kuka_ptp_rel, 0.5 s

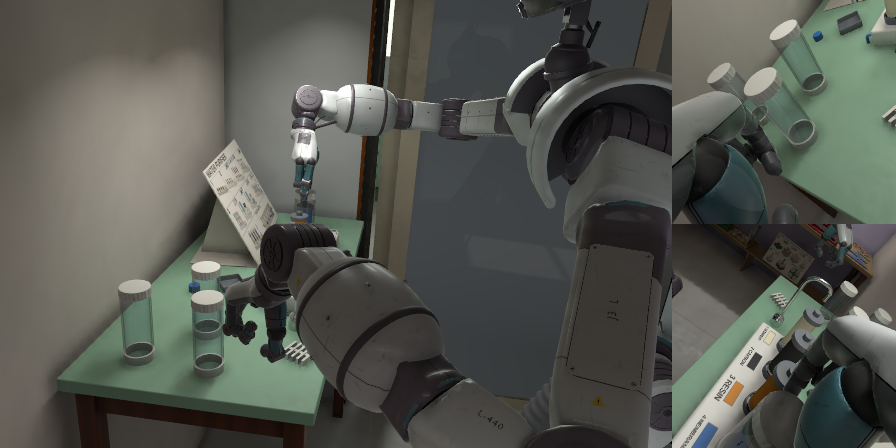R joints 76 68 -53 90 113 -86 -78, 634 -429 206, 0 0 -100, -10 99 0, 39, tips 21 17 153, 21 99 155, 9 55 93. L joints 36 60 -24 129 54 -67 15, 562 250 134, 0 0 -100, -85 53 0, 18, tips 24 -31 133, 25 -86 136, 9 -54 93. Torso joints 497. Base. Camera 315 1028 663, 15 -93 -34, -98 -18 6

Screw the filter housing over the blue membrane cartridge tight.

R: PTP_REL {A1 4.28, A2 -6.69, A3 -2.71, A4 -5.55, A5 -3.05, A6 -18.41, A7 -23.56}
R: GRIP(39.3)
L: PTP_REL {A1 -0.05, A2 -0.12, A3 -0.14, A4 0.06, A5 -0.23, A6 -0.10, A7 0.10}
L: GRIP(18.3)
SET_torso({t1 0.8})
